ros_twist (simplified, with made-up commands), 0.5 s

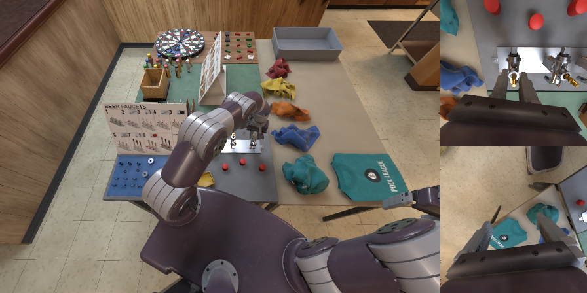R 323 -434 360, 0 0 -100, 0 100 0, 94. L 554 83 121, 1 0 -100, -24 97 0, 26. Base. Head 25 60. Camera 4 26 920, 45 21 -87, 42 -91 0

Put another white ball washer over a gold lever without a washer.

right_twist: {linear: {x: 0.000, y: 0.000, z: 0.000}, angular: {x: 0.00, y: 0.00, z: 0.00}}
right_gripper: {position: 0.094}
left_twist: {linear: {x: -0.032, y: 0.007, z: 0.068}, angular: {x: 0.00, y: 0.01, z: 0.00}}
left_gripper: {position: 0.035}
cmd_vel: {linear: {x: 0.000, y: 0.000}, angular: {z: 0.000}}
head: {pan: 0.00, tilt: 0.00}
